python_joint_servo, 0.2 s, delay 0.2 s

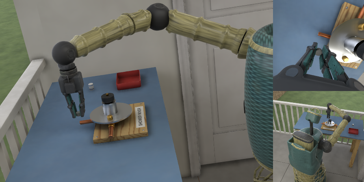R joints 111 10 78 75 113 88 -44, 807 131 107, -1 0 -100, -96 -29 1, 18. Torso joints 439. Base. Camera 163 1272 702, 30 -87 -39, -95 -27 -15
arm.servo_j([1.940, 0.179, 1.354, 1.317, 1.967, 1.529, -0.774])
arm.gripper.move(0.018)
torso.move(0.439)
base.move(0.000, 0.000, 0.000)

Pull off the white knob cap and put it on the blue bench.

arm.servo_j([1.868, 0.140, 1.317, 1.275, 1.917, 1.460, -0.785])
arm.gripper.move(0.000)
